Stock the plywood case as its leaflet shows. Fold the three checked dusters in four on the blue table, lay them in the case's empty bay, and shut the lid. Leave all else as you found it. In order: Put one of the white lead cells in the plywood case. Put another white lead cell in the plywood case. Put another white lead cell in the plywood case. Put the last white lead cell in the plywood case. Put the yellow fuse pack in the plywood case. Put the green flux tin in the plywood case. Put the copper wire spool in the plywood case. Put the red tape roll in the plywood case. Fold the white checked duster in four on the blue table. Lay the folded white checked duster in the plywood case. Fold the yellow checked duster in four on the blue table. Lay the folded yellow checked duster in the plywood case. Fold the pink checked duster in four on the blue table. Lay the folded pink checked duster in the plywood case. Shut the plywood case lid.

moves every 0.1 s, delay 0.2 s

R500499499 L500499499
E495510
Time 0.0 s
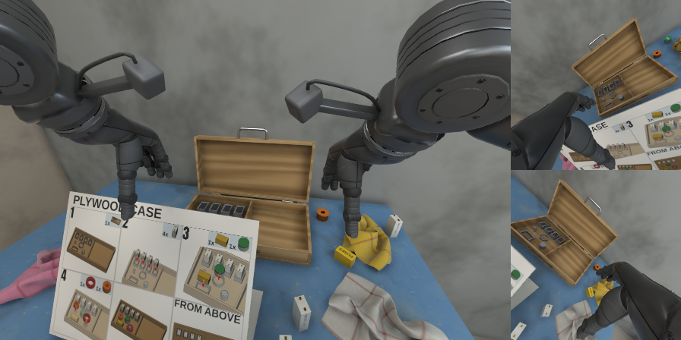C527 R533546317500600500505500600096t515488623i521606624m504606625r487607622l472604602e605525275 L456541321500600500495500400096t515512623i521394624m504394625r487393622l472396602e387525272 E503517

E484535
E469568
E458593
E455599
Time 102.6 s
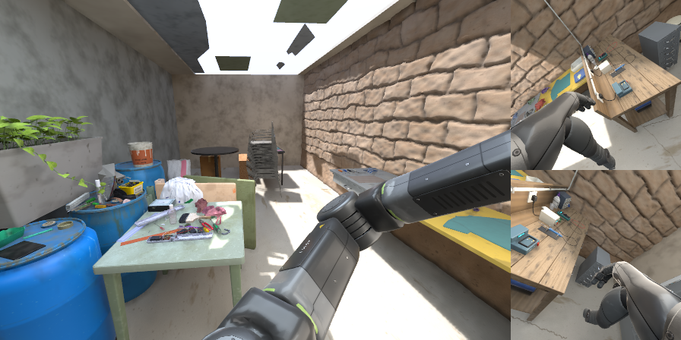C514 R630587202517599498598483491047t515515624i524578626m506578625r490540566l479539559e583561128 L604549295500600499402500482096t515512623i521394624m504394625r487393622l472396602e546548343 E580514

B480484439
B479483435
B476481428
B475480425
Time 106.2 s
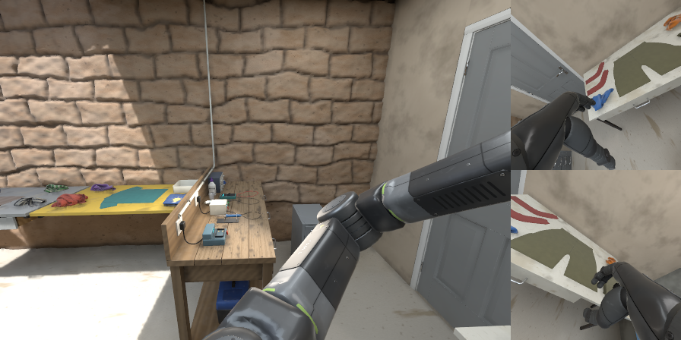C514 R630587202517599498598483491047t515515624i524578626m506578625r490540566l479539559e585562128 L604549295500600499402500482096t515512623i521394624m504394625r487393622l472396602e547548343 E580514

B528476447
B531472440
B533469434
B536467429
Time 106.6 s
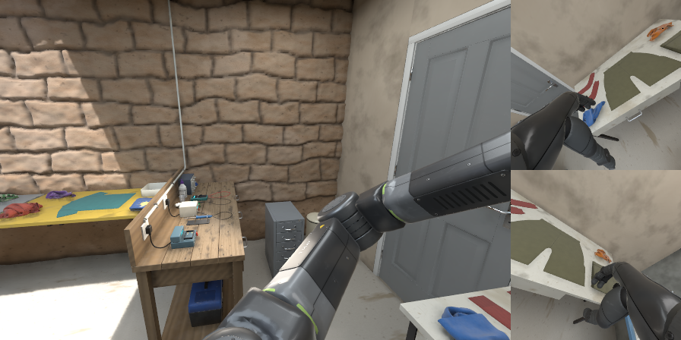C514 R630587202517599498598483491047t515515624i524578626m506578625r490540566l479539559e584562128 L604549295500600500402500482096t515512623i521394624m504394625r487393622l472396602e547548343 E580514

B538465424
B540463420
B543460416
B544459414
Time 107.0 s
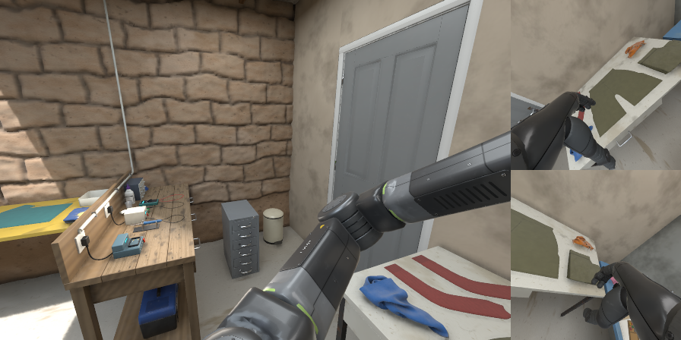C514 R630588202517599498598483491047t515515624i524578626m506578625r490540566l479539559e583562128 L604549294500600500402499482096t515512623i521394624m504394625r487393622l472396602e546548343 E580514

B544458413
B544457411
B544458412
B545458411
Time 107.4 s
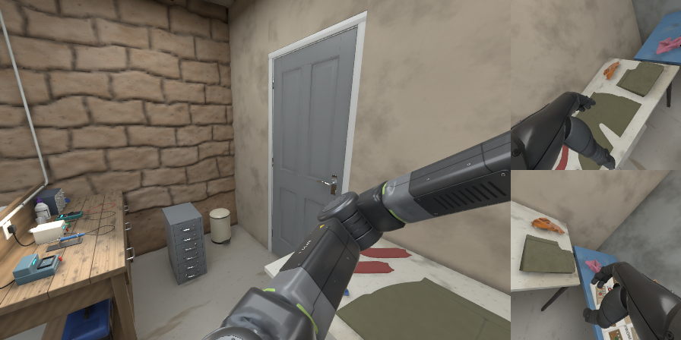C514 R630588202517599498598483491047t515515624i524578626m506578625r490540566l479539559e583562128 L604550294499600499402499482096t515512623i521394624m504394625r487393622l472396602e546548343 E580514

B545458411
B544459413
B542460416
B541462419
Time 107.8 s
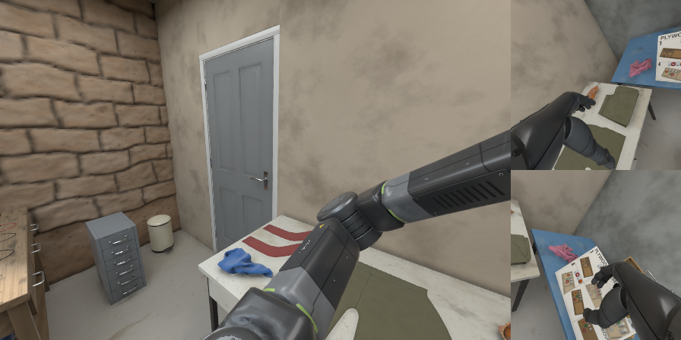C514 R630587202517599498598483491047t515515624i524578626m506578625r490540566l479539559e583561128 L604549295500600500402500482096t515512623i521394624m504394625r487393622l472396602e546548343 E580514

B540463422
B536466428
B535467431
B532471437
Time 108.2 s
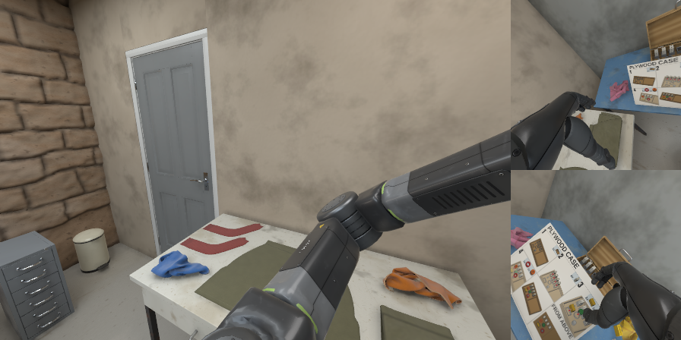C514 R629588202517599499598483491047t515515624i524578626m506578625r490540566l479539559e583561129 L603549295499600500402499482096t515512623i521394624m504394625r487393622l472396602e545548344 E580514

B529475444
B526477450
B522480457
B518484465
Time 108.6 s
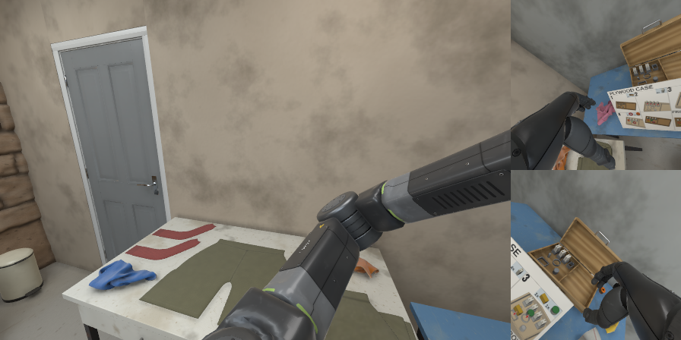C514 R629588202517599499598483491047t515515624i524578626m506578625r490540566l479539559e583562129 L603549295499600500402499482096t515512623i521394624m504394625r487393622l472396602e545548344 E580514

B515488472
B511491480
B506495489
hold
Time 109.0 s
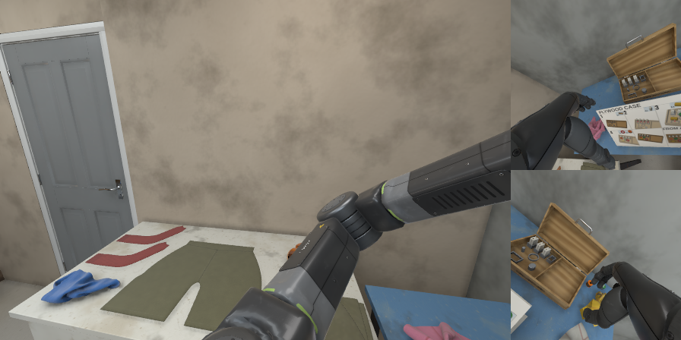C514 R629588202517599499598483491047t515515624i524578626m506578625r490540566l479539559e583562129 L603549295499600500402499482096t515512623i521394624m504394625r487393622l472396602e546548344 E580514

hold
hold
hold
hold
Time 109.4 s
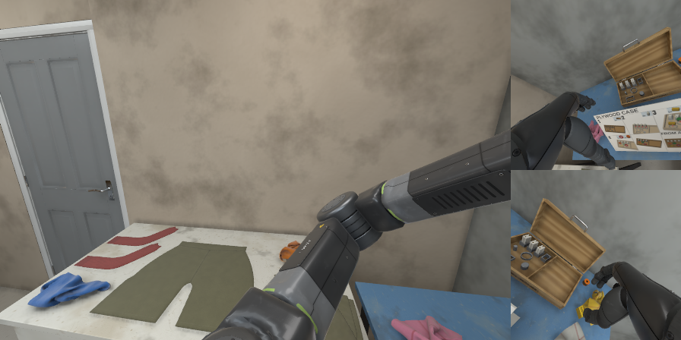C514 R629588202517599499598483491047t515515624i524578626m506578625r490540566l479539559e583562129 L604549295500600500402500482096t515512623i521394624m504394625r487393622l472396602e546548344 E580514

hold
hold
hold
hold
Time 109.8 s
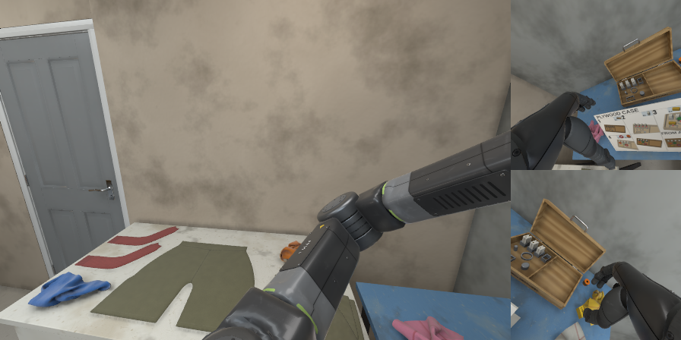C514 R630588202517599499598483491047t515515624i524578626m506578625r490540566l479539559e583562129 L604549295500600500402499482096t515512623i521394624m504394625r487393622l472396602e546548344 E580514

hold
hold
E497501
E484505
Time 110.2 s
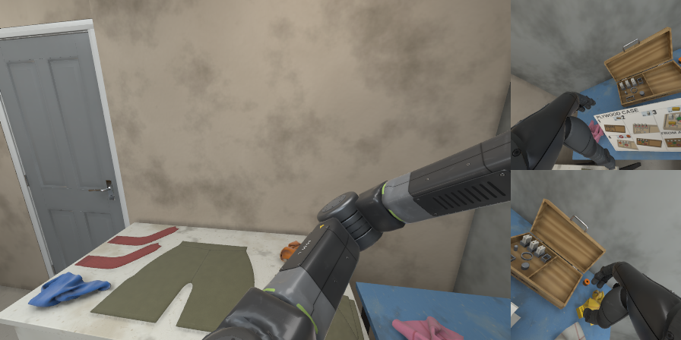C514 R630588202517599499598483491047t515515624i524578626m506578625r490540566l479539559e584562128 L604549295500600500402500482096t515512623i521394624m504394625r487393622l472396602e546548344 E580514

E460514
E430524
E400535
E373545
E351553
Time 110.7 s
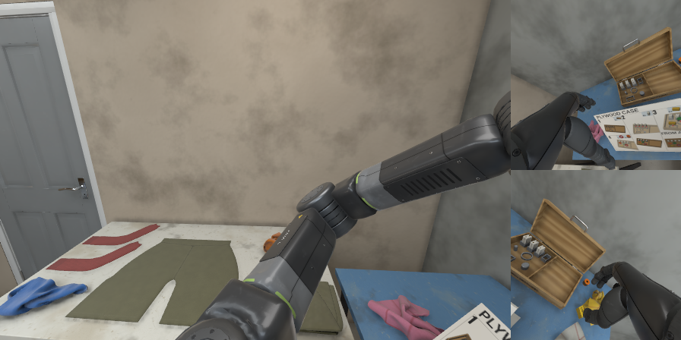C517 R632587219517599501598483504047t515515624i524578626m506578625r490540566l479539559e595561140 L595548307500600500405500470096t515512623i521394624m504394625r487393622l472396602e531547349 E573517

E336558
E327561
E327561
E334559
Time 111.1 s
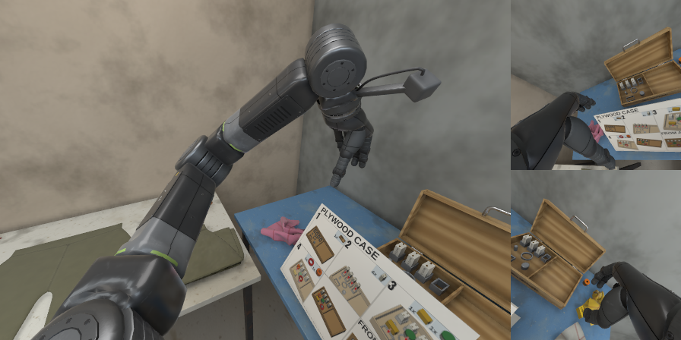C529 R616582292514599510581483556047t515515624i524578626m506578625r490540566l479539559e627556205 L537544346500600499436500424096t515512623i521394624m504394625r487393622l472396602e461542347 E540528

E348553
E370546
E397536
E429525
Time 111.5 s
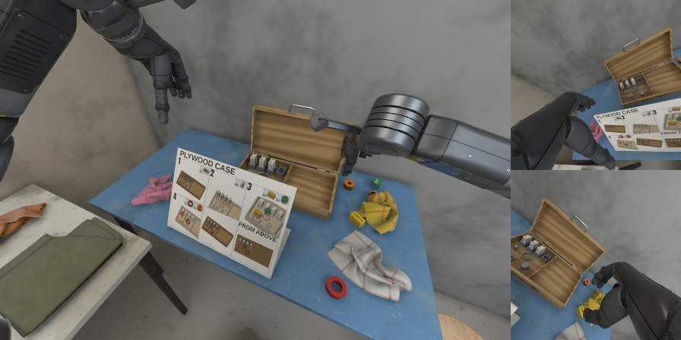C543 R548577353505599516526483595047t515515624i524578626m506578625r490540566l479539559e611550294 L452538345500600500500500400096t515512623i521394624m504394625r487393622l472396602e393537297 E500542

hold
hold
hold
hold
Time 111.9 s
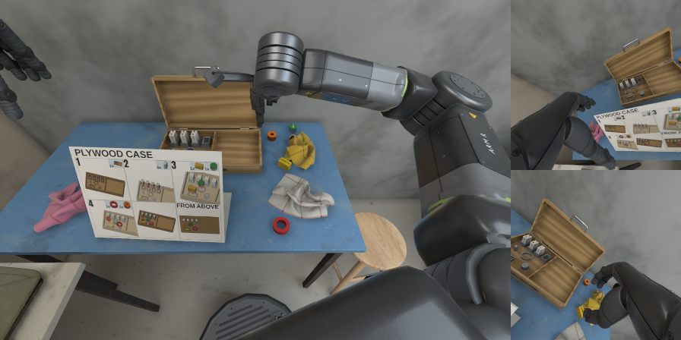C550 R500574364498599517491483598047t515515624i524578626m506578625r490540566l479539559e581548332 L414536322500600500535500406096t515512623i521394624m504394625r487393622l472396602e376535256 E479550

hold
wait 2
B502500500
B509500500
B520501501
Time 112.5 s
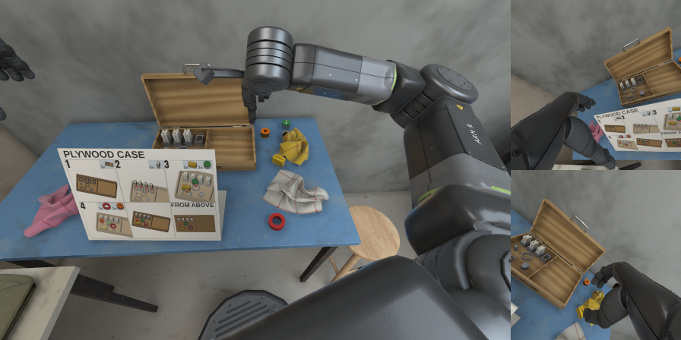C551 R498574364498599517489483598047t515515624i524578626m506578625r490540566l479539559e579548334 L412536320500600500537500407096t515512623i521394624m504394625r487393622l472396602e376535254 E478550

B533502501
B544502501
B552503501
B557503502
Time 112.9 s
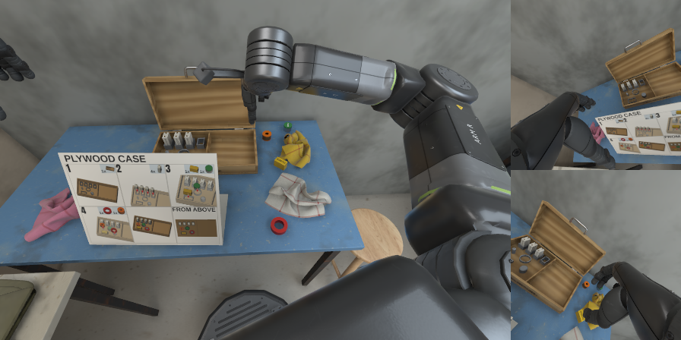C550 R497573365498598517489482598047t515515624i524578626m506578625r490540566l479539559e578548336 L412535320500600500537500407096t515512623i521394624m504394625r487393622l472396602e375535256 E478550

B557503502
B556502502
B551503502
B543502502
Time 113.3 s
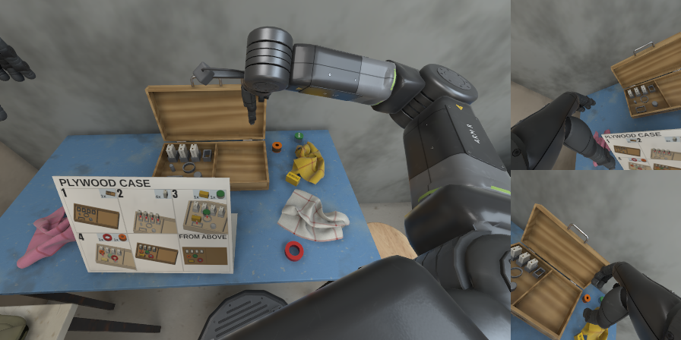C551 R498574364498599517489483598047t515515624i524578626m506578625r490540566l479539559e579548333 L412536320500600499537499407096t515512623i521394624m504394625r487393622l472396602e376535253 E478550

B534502501
B522501501
B510501500
hold
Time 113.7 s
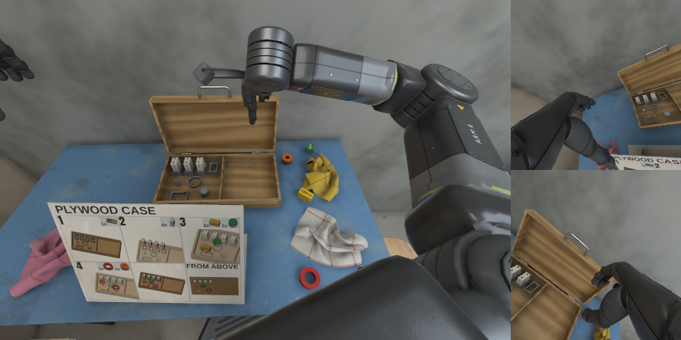C551 R498574363498599517489483598047t515515624i524578626m506578625r490540566l479539559e580548332 L413536319501600500537499407096t515512623i521394624m504394625r487393622l472396602e377535252 E478550

hold
hold
hold
hold
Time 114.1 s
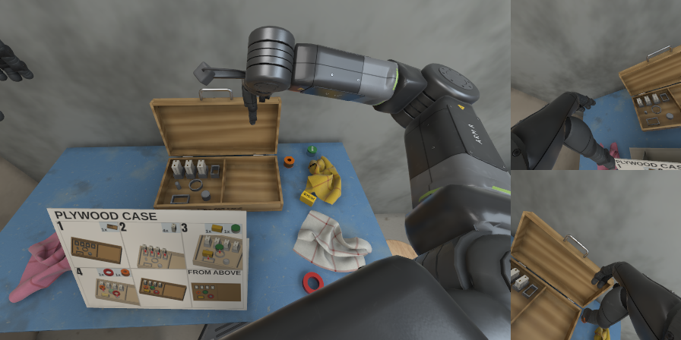C551 R498574363498599517489483598047t515515624i524578626m506578625r490540566l479539559e579548334 L413535319500600500537500407096t515512623i521394624m504394625r487393622l472396602e376534253 E478550

hold
hold
hold
hold
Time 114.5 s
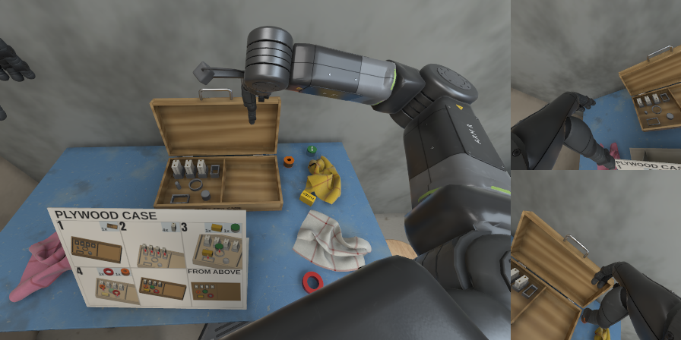C551 R498574364498599517489483598047t515515624i524578626m506578625r490540566l479539559e579548333 L412536320500600499537499407096t515512623i521394624m504394625r487393622l472396602e376535253 E478550

L500499499
hold
R500500500
hold
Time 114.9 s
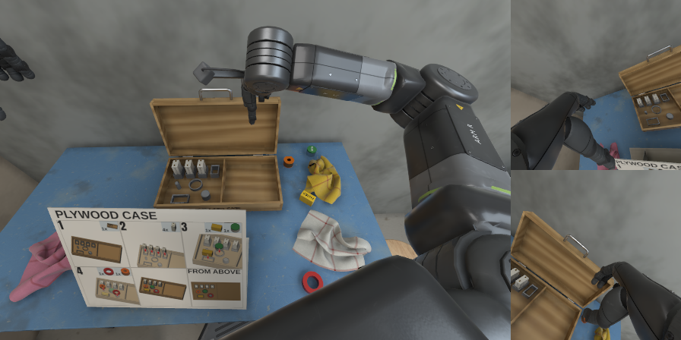C551 R498574364498599517489483598047t515515624i524578626m506578625r490540566l479539559e579548334 L412536320500600500537500407096t515512623i521394624m504394625r487393622l472396602e376535254 E478550

R502500499
R517505504498500503500
R535512510496500507500
R548517514494500509500
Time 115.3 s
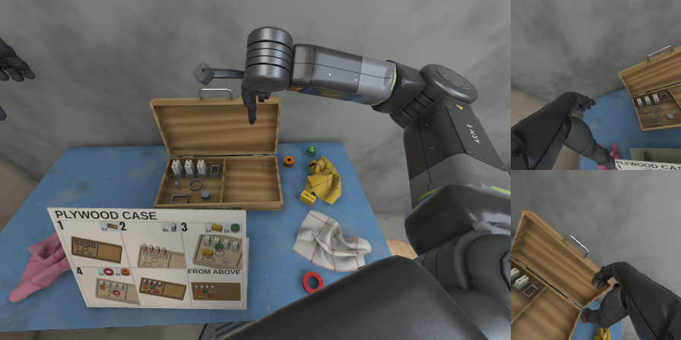C551 R498574364498599517489483598047t515515624i524578626m506578625r490540566l479539559e579548333 L412536320500600500537499407096t515512623i521394624m504394625r487393622l472396602e376535254 E478550

R551518515494500510500
R550518515494500510500
R548518515495500509500
R548518514495500509500
